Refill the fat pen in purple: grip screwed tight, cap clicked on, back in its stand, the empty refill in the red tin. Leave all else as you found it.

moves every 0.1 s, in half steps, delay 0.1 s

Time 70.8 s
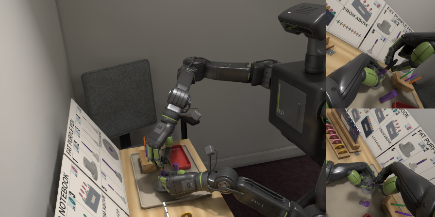C524 R491655484501600500415501447011t515533624i524560625m506558625r490541557l478542551e526604573 L491668486448528581584500554000t515461623i516440625m507455563r490457556l478458551e604685436

R502498500500606500500t500496500i500504500l501498506
R502498500502612501500m500502500r500500506l500499503
R500498502502612501500t500501500r500500506l500499506
R500498502502612500500t500506499i499499500m500498499l500499503
R500498502502612500500t500505500i500496500m500496500l501500503e524504393
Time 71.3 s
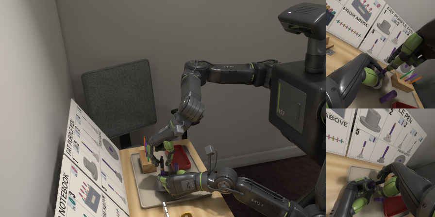C524 R491655484500600499411501545019t515531624i524564625m506564625r490540565l478539559e527602549 L491668485448527581584500554000t515461623i516440625m507455563r490457556l478458551e604685437

R502498501502608500500
R504496501502602500500t500502501i500496500m500497501
R505498503500580500500t500503500i500496500m500496500
R503498503500552502500t500503500i500496500m500496500e528498446
R501496504500514502500t500504500i500496500m500495500
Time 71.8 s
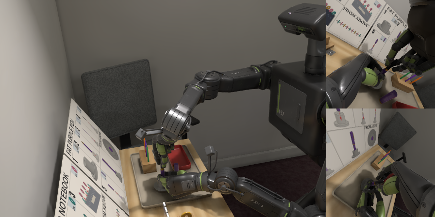C524 R491655484500600500471500596008t515536624i524558625m506559625r490540566l479539559e535604527 L491668485448527581584500554000t515461623i516440625m507455563r490457556l478458551e604685437

R500496502500480500500t500499500i500495500m500496500
R501498504500444500500i499500500m500495500
R500498502500416500500t500502500i499499500m501500500
R500498502500400500500t501509498i499498499m500499499l500500499e474462590
R500498502500392500500t501515496i499494498m500498498r500500497l500500497
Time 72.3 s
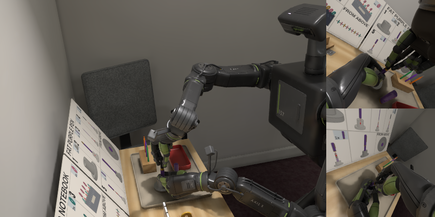C524 R491655484500600500424500565005t515536625i524557626m506555625r490540566l479539559e530597541 L491668485448527581584500554000t515460623i516439625m507455563r490457556l478458551e604685436

R503498503500390500500t501516494i499492497m499495497e479488602
R502498501500390500500t501514495
R502498501500390500500i498491497m500494498r500500497l501501498
R502498501498390500500l501501498
R502498501498396500500r500500497l501501498
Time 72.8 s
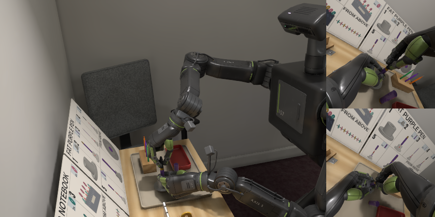C524 R491655484500600501405500468001t516539624i524556626m506554625r490540561l479540555e527597568 L491668485448528581584500554000t515460623i516439625m507455563r490457556l478458551e604685436

R502498500498406500500r500500497l500500498
R500496498500416500500
R500496498500436500500t499513496m500496498r500501497l500500498
R502498500498458500500t499510497i498494498r500501499
R502498500498492500500t500503499i499498499m500499499r500500501l501500500
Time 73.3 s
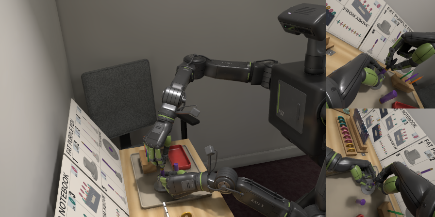C524 R491655484500600500446500416001t516538624i524556626m506554625r491541558l479541552e527603578 L491668485448528581584500554000t515460623i516439625m507455563r490457556l478458551e604685436

R502498501500524500500t500499500i500501500m500501500l500500501
R504498499502556500500t500497500i500503500m500504500e496508482
R504500499502578500500t500496499i500505500m500505500e493524471
R502500500500592500500t500492499i500509499m500510500r500500502l500499502
R502498500500604500500t499493500i500506500m500510501r500500504l500499504
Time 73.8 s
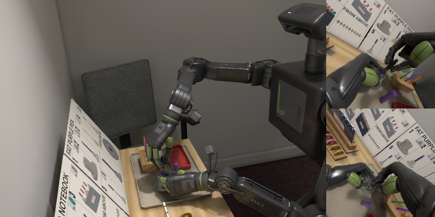C524 R491655484501600500411501455012t516533624i524561625m506560625r491540560l479540554e526604572 L491669486448528581584500554000t515460623i516439625m507455563r490457556l478458551e604685436

R502496500500610500500t499496501m500505501
R502498500502612501500r499500504l500500504
R500498500502612501500t500504500i499498500m500498500r499500503e513488392
R500496502502612501500t500510498i499495499m500496499r499500501l500500501
R502496501502610500500t500507500i500494500m500495500r500500502l500500501
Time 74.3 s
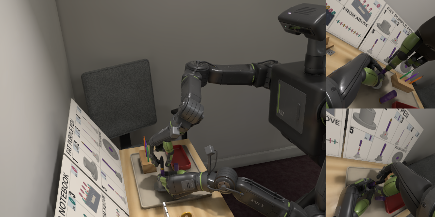C524 R491655484500600499416500554016t515532624i523563625m506564625r490540565l478539559e528601546 L491668485448527581584500554000t515461623i516440625m507455563r490457556l478458551e604685437

R504498501500606500500i500495500m500495500r500500501
R502498501500592502500t500502500i500496500m500496500
R503498503500566500500t500504500i500494500m500495500e529506431
R503496503500534500500t500505500m500495500
R501496504500498500500t500499500i500500499m500495500e501488498
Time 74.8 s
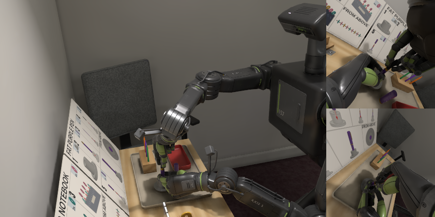C524 R491655484500600500471500596005t515537625i524557626m506556626r490540566l478539560e535604527 L491668485448527581584500554000t515461623i516440625m507455563r490457556l478458551e604685437

R501500504500462500500t500503499i499497499m500499499e485478532
R499498502500428500500t501509497i499494498m500498498r500500499l501500499
R500496502500406500500t501514496i499492498m500497498r500500497l501500497
R501496504500396500500
R503498503500392500500t501513496i498493498m500495498r500500497
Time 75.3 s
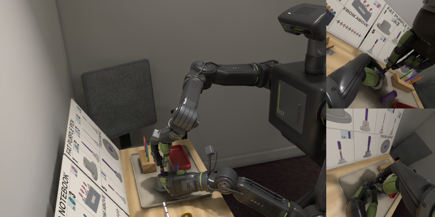C524 R491655484500600500418500557002t515538625i525555626m506555625r490540564l479539557e530597544 L491668485448527581584500554000t515460623i516439625m507455563r490457556l478458551e604685436

R502498501500390500500t502514495i497492497m500494497r500500497l501500498
R502498500498390500500t502515495m500493497l501501498
R502498500498390500500r500500497l501501498
R502498501500392500500m500494497r500500497l500500498
R502498501500400500500t501515494l500500498
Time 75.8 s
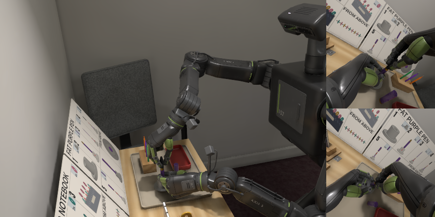C524 R491655484500600501409501460002t515538625i524555626m506555625r490540560l479540554e527597570 L491668485448528581584500554000t515460623i516439625m507455563r490457556l478458551e604685436

R502498500498410500500r500501497l500500498
R500494500498426500500
R500490500498444500500l500501498
R501490498498466500500
R502492500498486500500t501513495r500501499
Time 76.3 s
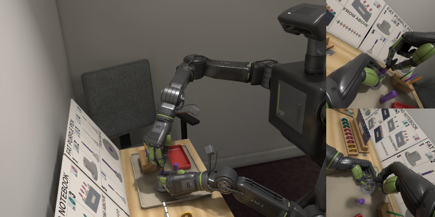C524 R491654484500600500447500415002t515538624i524555626m506555625r490541557l478541552e527602578 L491668485448527581584500554000t516460623i516439625m507455563r490457556l478458551e604685436

R502492500t501515495l500501499
Rr500502499
hold
R502498500500508500500t500508498i499496499m500497499r500501500
R502502500500522500500t500500499i500501500m500499500r500499501l500499500
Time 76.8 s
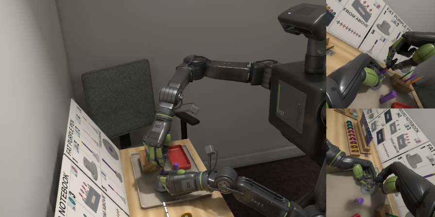C524 R491654484500600500448500415002t515538625i524555626m506555625r490543556l478542551e527603578 L491668485448527581584500554000t516460623i516439625m507455563r490457556l478458551e604685436

R504504501502544500500t500498500i500502500m500502500e497500488
R504504501502568500500t500496500i500504500m500504500r500499500e494516477
R502502500500586500500t501493500i500509500m500509500r500499502l500500501e493516463
R502502500500598500500t501492500m500509500r500500504l501499503
R502496500502608500500t500495499i500505499m500505500r500499504l501498507
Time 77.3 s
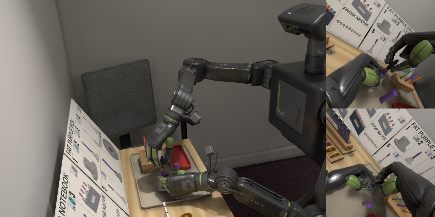C524 R491655484500600499407500464018t515530625i524564626m506563625r491541558l478541552e526603570 L491668486448528581584500554000t515460623i516440625m507455563r490457556l478458551e604685437

R502500500502612500500t500499500r500499506
R502500500502612500500t500503500i500498500r500499506l500499506e510488395
R500500502502612500500t500508499i499496499m500498499r499500504l500500502
R503498503502612500500t500505500i500496500m500495500r499500503l500500502
R503498503502608500500t500505500i500495500e529510396
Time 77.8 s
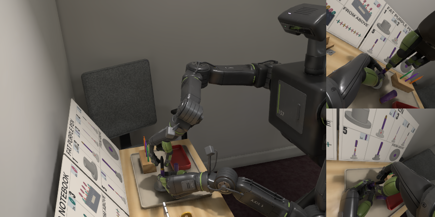C524 R491655484500600499422501563013t515534624i523561625m506563625r490540565l478539559e529602544 L491668485448528581584500554000t515461623i516440625m507455563r490457556l478458551e604685437

R502498501502600500500m500496501r500500501
R502498501502580500500t500504500i500496500m500495500
R505498503500552500500t500504500i500495500m500495500e526504446
R503498503500514502500t500502500i500495500m500494500
R501496504500480502500t500499500i499500500m500497500
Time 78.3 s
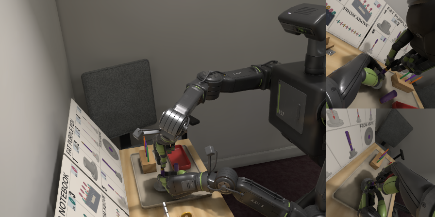C524 R491655484500600500470500596005t515536625i524557626m506556626r490540566l478539560e535603527 L491668485448527581584500554000t515461623i516440625m507455563r490457556l478458551e604685437

R499498504500444500500t500506498i499498499m500498499r500500499l501500499
R499498502500416500500t501513496i499496498m500497498r500500497l501500497e473464576
R500498502500400500500t501515495i499494498m500497497
R503498503500394500500t501514495i499493497m499495497r500500497
R503498503500390500500t501514495i498493497r500500497l501501497
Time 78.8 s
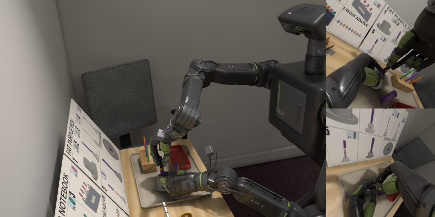C524 R491655484500600500412500548002t516539624i524556625m506556625r490540563l479539557e529596547 L491668485448527581584500554000t515460623i516439625m507455563r490457556l478458551e604685436

R502498501500390500500
R502496500500390500500r500500497
R502496500498390499500r500500497l500500498
R500498502498396499500
R500498502498406500500t501512495r500501497l500500498
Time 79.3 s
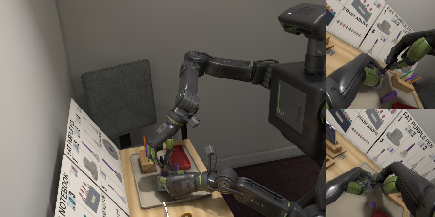C524 R491655484501600501413501451002t515539624i524556625m505555625r490540559l479540554e527597572 L491668485448528581584500554000t515460623i516439625m507455563r490457556l478458551e604685436

R500496500498416500500
R500492498498436500500
R500490498498456500500t500512496r500501499l500501499
R500492500499476502500
hold
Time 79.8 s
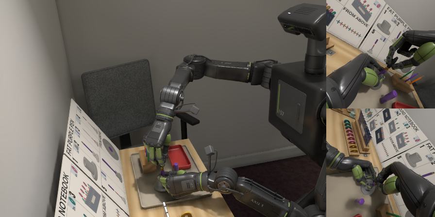C524 R491654484500600500449500414002t515539624i524556625m505555625r490541557l478541552e527602578 L491668485448528581584500554000t515460623i516439625m507455563r490457556l478458551e604685436

R502496501500500500500r499501499l500501499
hold
R502496500
R502486500
R502474500
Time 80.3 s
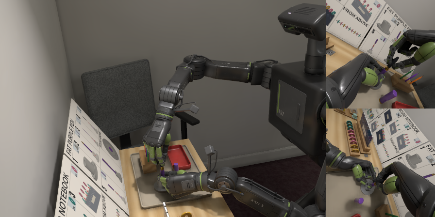C524 R491653484500600500449500414002t515539624i524556625m505555625r490542556l478542551e527602578 L491668485448528581584500554000t515460623i516439625m507455563r490457556l478458551e604685436

R502460501
R504450501
R503446505
R499450515500502498500
R486464546490516492500
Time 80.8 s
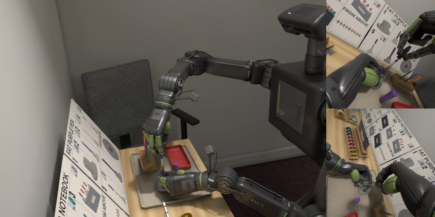C524 R491641486500600500449500414002t515539624i524556625m505555625r490542556l478542551e528597579 L491668486448527581584500554000t515461623i516440625m507455563r490457556l478458551e604685437

R476480580478530485500 Lt502472486i509543474
R469492602473538480500 Lt500490496i502516494
R468498608473538480500 L500496502t500501500i500499500
R470498606474538479500 L500490500t500502499i500495500
R471498604474538479500e542520578 L502480500t500502500i500495500
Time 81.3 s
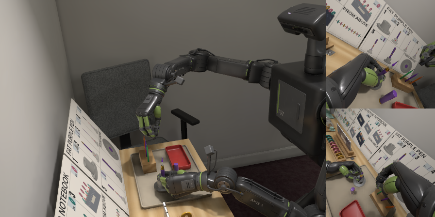C524 R483638510513596475423493436002t515539624i524556625m505555625r490542556l478542551e536603603 L491668486448528581584500554002t515463623i516438625m507455563r490457556l478458551e603685436

R471496604473538482500e547516575 L500470498
R472498606473538482500 L497464497t500502500m500500501
R472498606474538479500 L497460497t501505500i500502500m500501505r500501502l500500503
R472498599475536481500 L497462497t500505501i499501501m500502507r500502506l501502505
R477498577480528486500 L499470496m500501507r500501504l501503506
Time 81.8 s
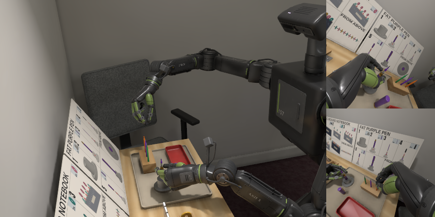C524 R476638535516585449406496466002t515539624i524556625m505555625r490542556l478542551e546607618 L490660485448528581584500554007t515467623i516436625m507456565r490458557l478458552e600684436

R486498553487520491500 L501478496t500502501m500500503r500503504l500502503
R495496524495510495500 Lm500500502r500502503l500500502
R499498506 L501494498m500500502r500502503l500500502
Lm500501503r500500502
R503498497500500500500 Lm500500502r500500502
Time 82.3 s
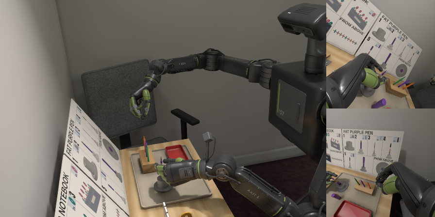C524 R473637545514579440403500478002t515539624i524556625m505555625r490542556l478542551e552610623 L490656485448528581584500554009t515470624i515436626m507457572r490461564l478460558e598682436

Lm499500502r500499501l501500501
Lr500499501
Lm500499502r500499501
Lm500499501l500501501
R501496498 L503498497
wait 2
L501498498
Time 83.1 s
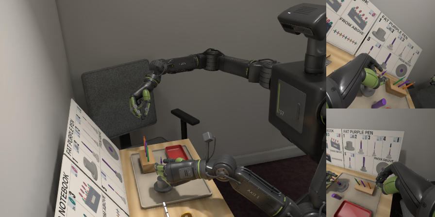C524 R473637545514579440402500478002t515539624i524556625m505555625r490542556l478542551e552610623 L490656485448528581584500554010t515470624i515436626m506456574r490460566l478461560e598682436

hold
L503498497
L505498497
Rt499512496i499492497r500501500 L505498497t500495500i501507500
hold
Lt500495500i501507500
Rt503513495i498494498m500494497 Lt500495500i501507499
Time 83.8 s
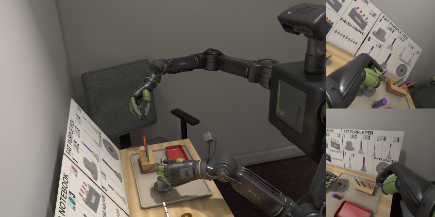C524 R473637544514579440402500478001t514539624i524555625m505556625r490543556l478542551e552610623 L490656484448528581584500554003t515466624i516441626m506456574r490460566l478461560e598683435

Lt500496500i501507499
Lt500496500
Lt500498499i500503499
Lt501493497i501506497m500500498r500500498l500499498
Lt501491497i502508497m500500497r500500497l501500497
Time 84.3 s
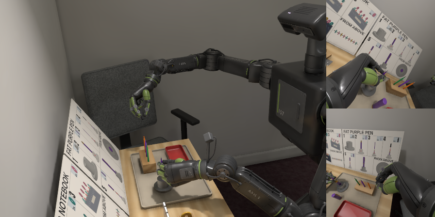C524 R473637545514579440402500478001t515540624i524556625m505556625r490543556l478542551e552610623 L490656484448528581584500554000t515464625i516446626m506456574r490460566l478461560e598683435

Li501508497m500500497l501499497
Lm500500497r500500497l501499497
Lm500500497r500500497
Lm500500497l500500498
Rt500512496 Lm500500497r500500497l500500498
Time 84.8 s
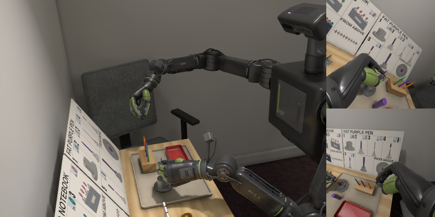C524 R473637545514579440402500478001t516540624i524556625m505556625r490543556l478542551e552610623 L490656484448528581584500554000t515463624i516446625m506456569r490460561l479460555e598683435

hold
Lm500500497r500499497l500499498
hold
Lm500500497l500499498
hold
L501490498m500499498r500499499l500499498
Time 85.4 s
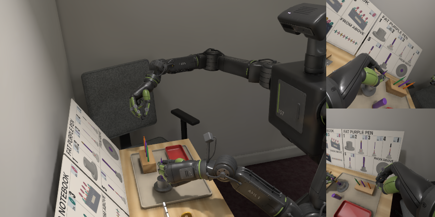C524 R473637545514579440402500478001t515540624i524556625m505556625r490543556l478542551e552610623 L490656484448528581584500554000t515463624i516446625m506456565r490459557l478459552e598683435

L501480498
L502464500
L504450499m500500499r499499499
L504440499e468480485
L502438500e463472476
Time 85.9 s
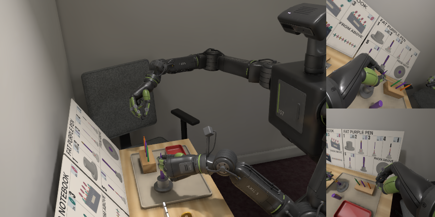C524 R473637545514579440402500478001t515540624i524556625m505556625r490543556l478542551e552610623 L490648484448528581584500554000t515463624i516446625m506455563r490458556l478458551e593680434

L502440501e461468476
L503442505498500499500
L508460525486504493500
L513484553468510487500e445458501
L517504572457512482500e435440493
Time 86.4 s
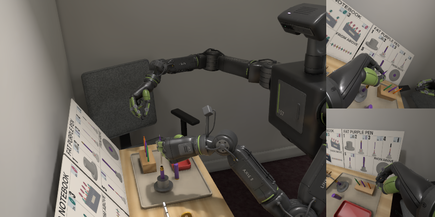C524 R473637544514579440402500478001t515540624i524556625m505556625r490543556l478542551e552610623 L491636488451536580585501552000t515463624i516446625m506455563r490458556l478458551e581671432

L519514578454512480500e430430498
L519516578452512481500e428420507
L517516578452512481500e429422529
L517516578452512481500e435430555
L520516582454512478500e442434574
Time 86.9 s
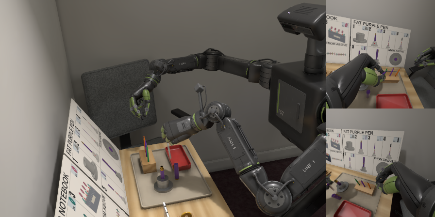C524 R473637544514579440402500478001t515540624i524556625m505556625r490543556l478542551e552610623 L496642509469575559591506540000t515463624i516446625m506455563r490458556l478458551e562651437

L520516582454512480500e446426577
L517518578452512481500e452412573
L514524569455512482500e463408567
L514532556459512483500e474416564
L510544541465510484500e485434551
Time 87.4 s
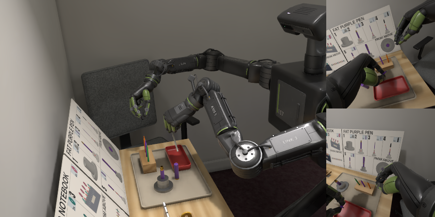C524 R473637545514579440402500478001t515540624i524556625m505556625r490543556l478542551e552609623 L502649529490597522596504526000t515463624i516446625m506455563r490458556l478458551e551629456

L506558523472508488500e491454541
L502556510479506491500e496466526
L500542502486504493500e498474517
L500524500491502496500e500484510
L502508500
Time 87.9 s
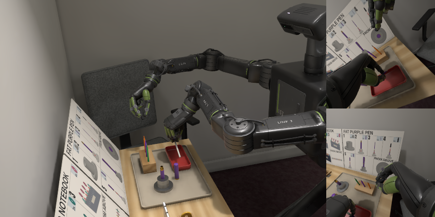C524 R473637544514579440402500478001t515540624i524556625m505556625r490543556l478542551e552610623 L503663532500600501598500520000t515463624i516446625m506455563r490458556l478458551e550620463

hold
hold
hold
L504508499
L506520499e500500500
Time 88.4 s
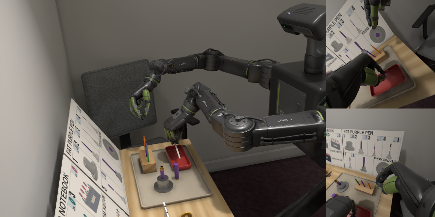C524 R473637544514579440402500478001t515540624i524556625m505556625r490543556l478542551e552610623 L503664533500600500598500520000t515463624i516446625m506455563r490458556l478458551e550620463

L506528499
L506532499
L504530501
L504524501
L502520501
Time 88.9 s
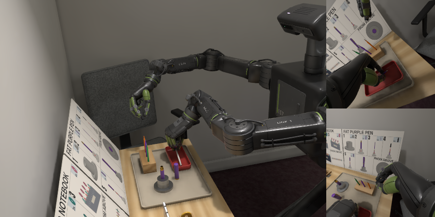C524 R473637545514579440402500478001t515540624i524556625m505556625r490543556l478542551e552610623 L503672533500600500598500520000t515463624i516446625m506455563r490458556l478458551e550623463

L502518500
L502516500
L502512500
hold
L502500500
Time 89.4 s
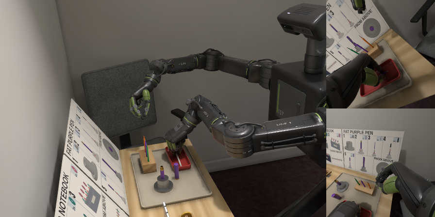C524 R473637545514579440402500478001t515540624i524556625m505556625r490543556l478542551e552610623 L504676533500600500598500520000t515463624i516446625m506455563r490458556l478458551e551626463

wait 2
Lt501494498i501506498
Lt500498499i500502499
Lt500501500i500499500
Lt500503500i500497500
Lt500505500i499495500
Lt500506500i499492500m500501505r500500503l500502504
